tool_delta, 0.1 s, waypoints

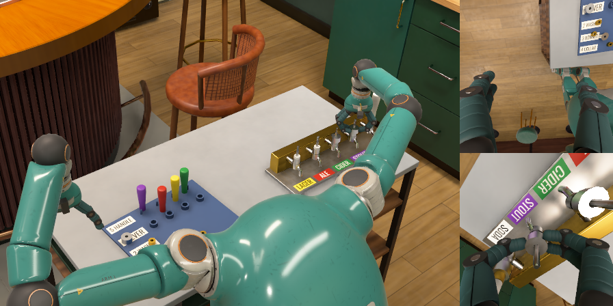R 455 1249 1713, 1 100 0, -100 1 5, 24, tips 0 -22 129, 12 17 130, -12 20 131. L -323 1028 992, 1 100 0, 87 -1 50, 126, tips 0 75 145, 12 -74 147, -12 -74 147. Base. Camera 1335, 2 62 78, 100 -4 0

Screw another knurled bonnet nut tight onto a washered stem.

R497499500500500555484t500505498i500497499m500493497 L501500499501501500500 B500500500
